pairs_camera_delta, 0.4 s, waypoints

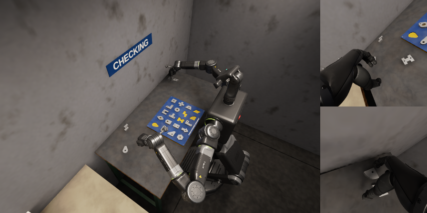R 110 -310 1784, -15 74 65, -11 -67 73, 91, tips 15 -7 125, 23 99 126, 7 100 125, -10 40 66, -21 39 60. L -86 244 1089, 3 65 76, 73 50 -46, 44, tips 15 -17 124, 24 -76 125, 7 -76 125, -10 -40 66, -21 -39 59. Base. Camera 2050, -3 -65 -76

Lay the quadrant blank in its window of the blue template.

R: position x=-4 y=-9 z=+24 rotation rx=+8.6 ry=+2.8 rz=-11.1 grip=-27 thumb thumb_x=-1 thumb_y=+12 thumb_z=+0 index index_x=+0 index_y=-13 index_z=+0 middle middle_x=+0 middle_y=-14 middle_z=+0 ring ring_x=+0 ring_y=+0 ring_z=+0 little little_x=+0 little_y=+0 little_z=+0 | L: position x=+0 y=+0 z=+0 rotation rx=-0.3 ry=-0.2 rz=-0.5 grip=-1 thumb thumb_x=+0 thumb_y=+1 thumb_z=+0 middle middle_x=+0 middle_y=+0 middle_z=+0 ring ring_x=+0 ring_y=+0 ring_z=+0 little little_x=+0 little_y=+0 little_z=+0 | base forward=+0 left=+0 turn_left=+0.0
